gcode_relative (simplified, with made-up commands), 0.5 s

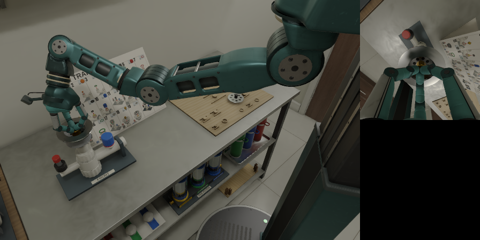R 657 84 240, 0 0 -100, -12 -99 0, 3, tips 0 -11 150, 8 5 148, -7 4 148. Base. Camera 171 529 783, 21 -70 -68, -96 -27 -2

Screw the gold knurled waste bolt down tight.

G91 G1 X-0.4 Y0.5 Z3.3 A0.0 B0.0 C-55.0 S6.1
M100 (thumb) 0.0 -1.3 0.6
M100 (index) 1.1 0.1 1.7
M100 (middle) -1.9 0.9 1.6
